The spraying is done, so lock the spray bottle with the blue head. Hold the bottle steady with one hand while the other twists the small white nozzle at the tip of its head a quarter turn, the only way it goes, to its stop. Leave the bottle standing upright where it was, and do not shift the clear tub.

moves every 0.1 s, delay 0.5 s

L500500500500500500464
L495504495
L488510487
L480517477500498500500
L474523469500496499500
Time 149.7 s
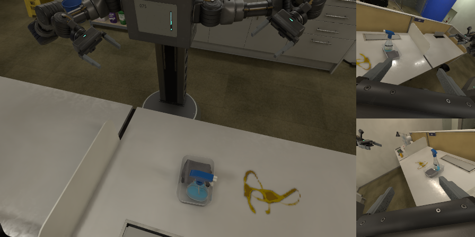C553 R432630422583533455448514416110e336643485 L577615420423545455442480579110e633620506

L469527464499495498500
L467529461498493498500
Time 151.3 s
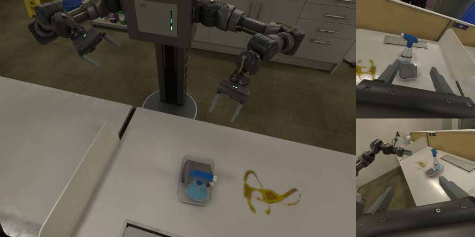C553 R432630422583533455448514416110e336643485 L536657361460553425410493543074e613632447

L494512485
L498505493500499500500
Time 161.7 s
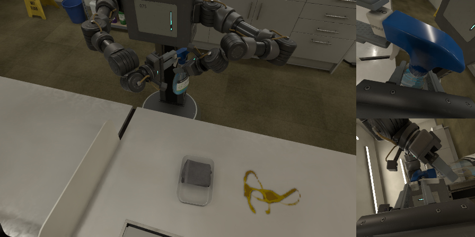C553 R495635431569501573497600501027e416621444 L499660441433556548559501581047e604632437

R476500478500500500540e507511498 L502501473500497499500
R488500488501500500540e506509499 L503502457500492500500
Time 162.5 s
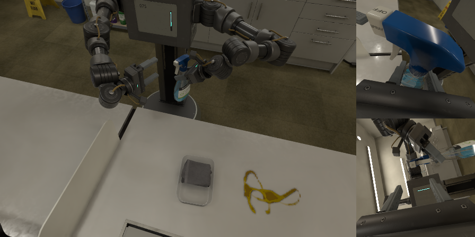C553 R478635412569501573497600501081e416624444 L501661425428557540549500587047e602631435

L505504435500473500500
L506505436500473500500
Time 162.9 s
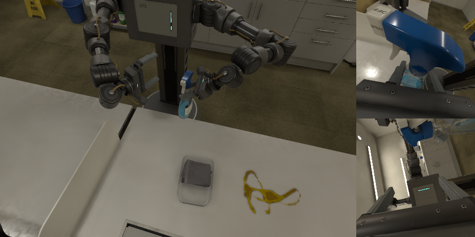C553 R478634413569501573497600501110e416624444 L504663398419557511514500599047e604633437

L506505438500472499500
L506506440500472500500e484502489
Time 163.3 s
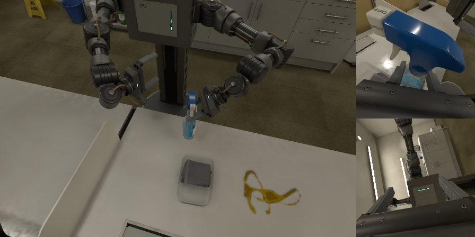C553 R478635412569501573497600501110e416624444 L508665371421558479475500597047e601635434

L507507450500472500500
L507509454499472500500
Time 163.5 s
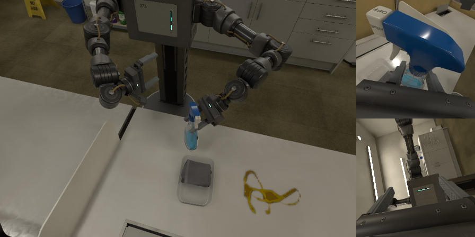C553 R478635413569501573497600501110e416624444 L510666357427558464456501590047e597636431

L506510458499473500500
L506511462500473500500
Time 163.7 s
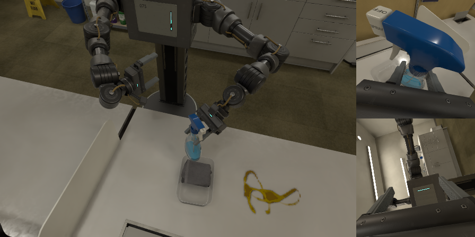C553 R478635412569501573497600501110e416624444 L512669345436559450439500579047e594636429

L506515465500473500500
L505528474499478500500
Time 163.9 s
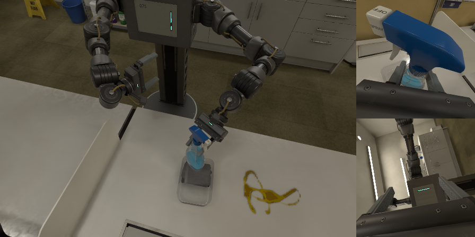C553 R478635413569501573497600501110e416624444 L514670334447559439424500565047e589637425

L503540483499485500500
L502541492500493500500
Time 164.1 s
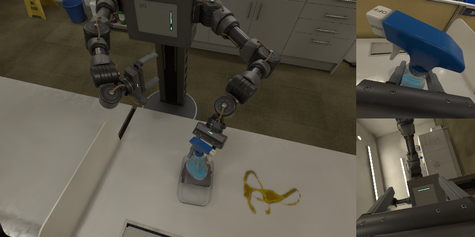C553 R478635412569501573497600501110e416624444 L516673325460558429413501550047e583638422

L501534498
L500525501
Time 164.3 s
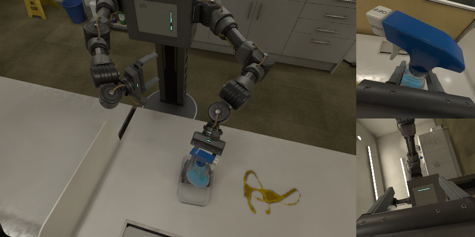C553 R478635413569501573497600501110e416624444 L518676318475559423405501532047e576640419

L500516501
L499508501
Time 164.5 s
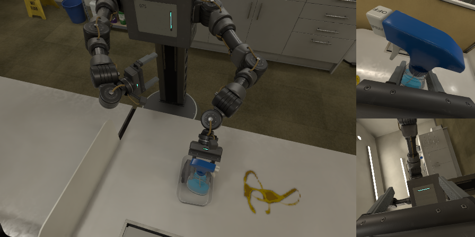C553 R478635413569501573497600501110e416624444 L519684314484558420402501521047e571644418

hold
L500500501
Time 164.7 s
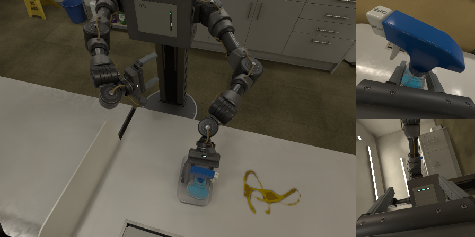C553 R478635412569501573497600501110e416624444 L519692313485559420402501519047e570648418

hold
hold
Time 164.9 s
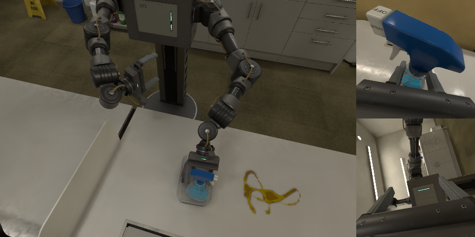C553 R478635413569501573497600501110e416624444 L519696313485559420402501519047e569650418

hold
L500500500500500500514
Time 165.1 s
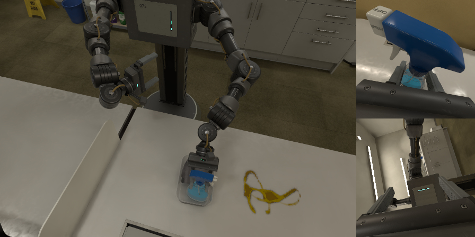C553 R478635412569501573497600501110e416624444 L519697313485559420402501519047e569650418

hold
hold
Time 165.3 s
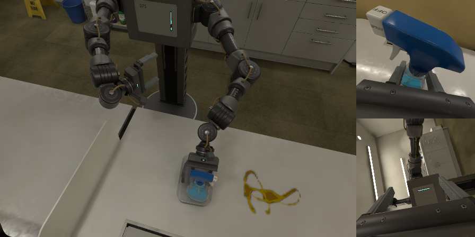C553 R478635413569501573497600501110e416624444 L519697313485558420402501519047e569650418

hold
hold
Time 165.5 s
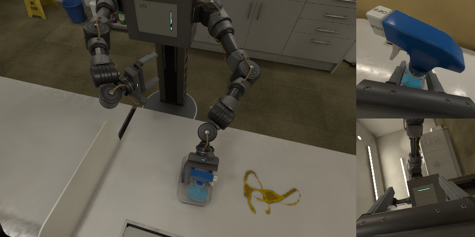C553 R478635413569501573497600501110e416624444 L519697313485558420402501519047e569650418

hold
L501495506
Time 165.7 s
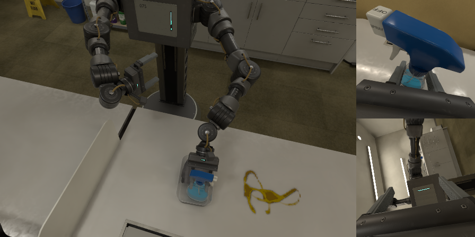C553 R478635413569501573497600501110e416624444 L519697313485558420402501519052e569650418

L503488515
L506481526
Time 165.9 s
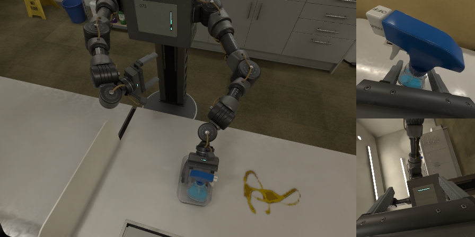C553 R478635413569501573497600501110e416624444 L519697313485558420402501519061e569650418

L509474535
L510470540500500500540
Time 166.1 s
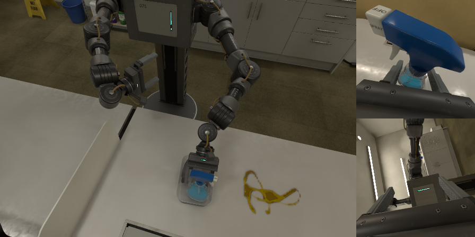C553 R478635413569501573497600501110e416624444 L519697313485558420402501519061e569650418

L510468542500500500540
L509471538500500500540
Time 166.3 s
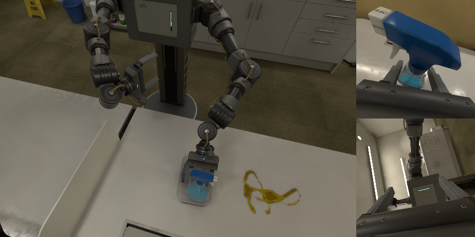C553 R478635412569501573497600501110e416624444 L520695316485558420402501519061e572650419

L507477530500500500540
L504486518501500500530
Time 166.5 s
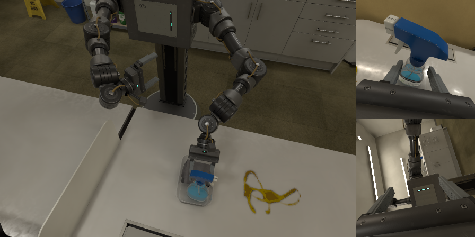C553 R478635412569501573497600501110e416624444 L521690323485558420402501519061e579648422

L502495508
hold
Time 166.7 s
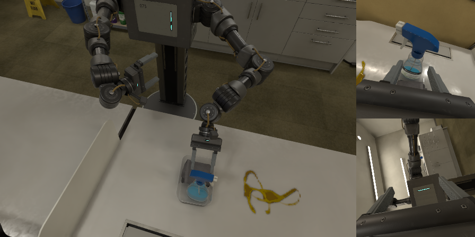C553 R478635413569501573497600501110e416624444 L523683332485558420402501519066e586645425

hold
hold
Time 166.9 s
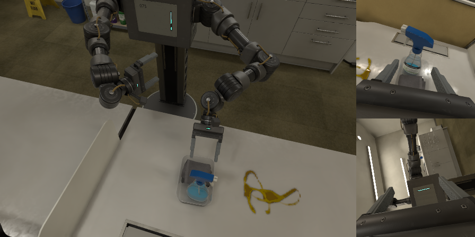C553 R478635413569501573497600501110e416624444 L524678339485558420402501519094e589643427

hold
hold
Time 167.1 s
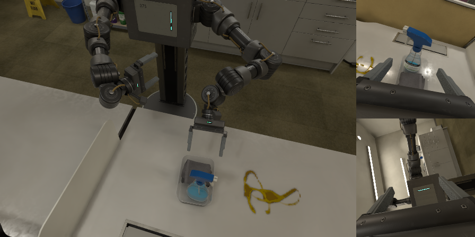C553 R478635413569501573497600501110e416624444 L525676341485558420402501519110e590642427

hold
hold
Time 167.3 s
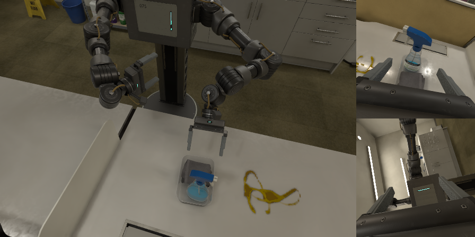C553 R478635412569501573497600501110e416624444 L525677341485558420402501519110e590642427

hold
L500499500
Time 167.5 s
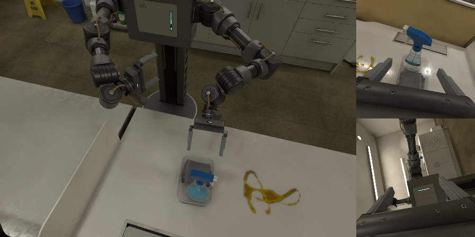C553 R478635413569501573497600501110e416624444 L525677341485558420402501519110e590642427

hold
hold
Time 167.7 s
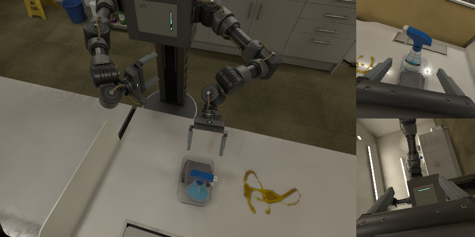C553 R478635413569501573497600501110e416624444 L525677341485558420402501519110e590642427

hold
hold
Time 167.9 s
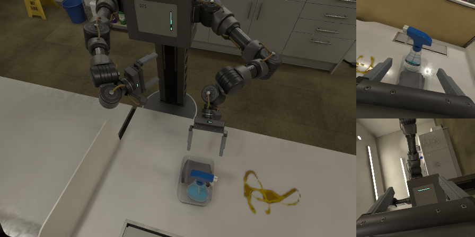C553 R478635413569501573497600501110e416624444 L525677341485558420402501519110e590642427

hold
hold
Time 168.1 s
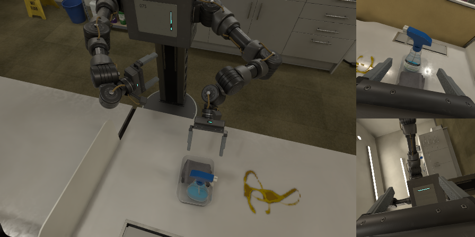C553 R478635413569501573497600501110e416624444 L525676341485558420402501519110e590642427

hold
hold
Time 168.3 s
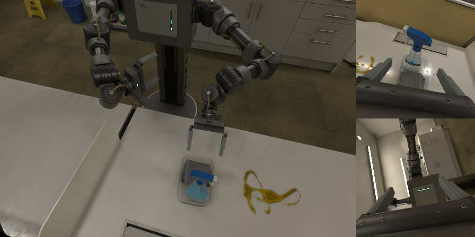C553 R478635413569501573497600501110e416624444 L525677341485558420402501519110e590642427

hold
hold
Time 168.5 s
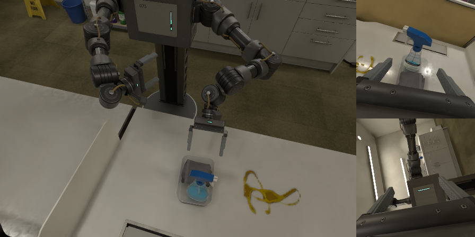C553 R478635413569501573497600501110e416624444 L525677341485558420402501519110e590642427

hold
hold
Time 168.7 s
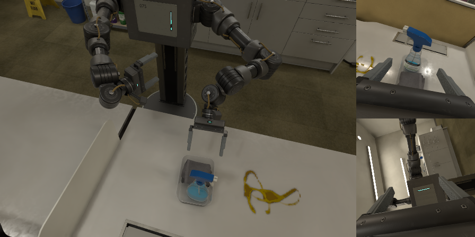C553 R478635413569501573497600501110e416624444 L525677341485558420402501519110e590642427

hold
hold
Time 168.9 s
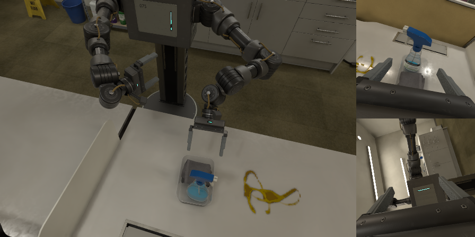C553 R478635413569501573497600501110e416624444 L525677341485558420402501519110e590642427

done
